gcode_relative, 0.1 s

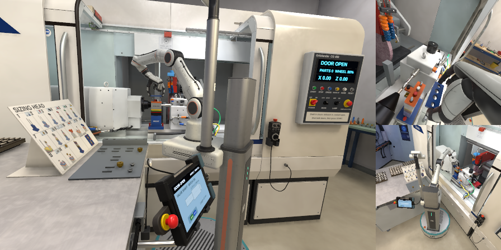R 622 -292 1209, 12 -18 -98, -78 -62 1, 57, tips 21 13 177, 21 119 178, 9 64 89, -15 60 80, -31 59 72. Base. Camera -393 911 1273, 49 -85 -20, -86 -51 4

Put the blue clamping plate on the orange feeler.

G91 G1 X2.2 Y-2.9 Z-1.2 A0.0 B0.0 C0.0 S41.6
